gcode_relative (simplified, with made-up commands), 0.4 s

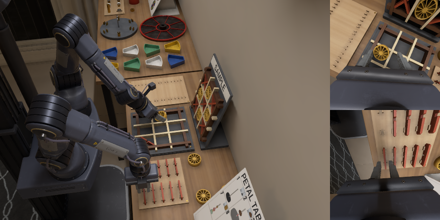R 342 -305 59, 0 1 -100, 100 0 0, 22. L 440 53 67, 55 22 -80, 37 -93 0, 70. Base. Camera 372 -904 1073, 7 69 -72, 99 -13 -3

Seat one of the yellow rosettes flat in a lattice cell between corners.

T2 G91 G1 X1.5 Y5.8 Z-4.8 A-1.9 B5.0 C-13.7 S70.0
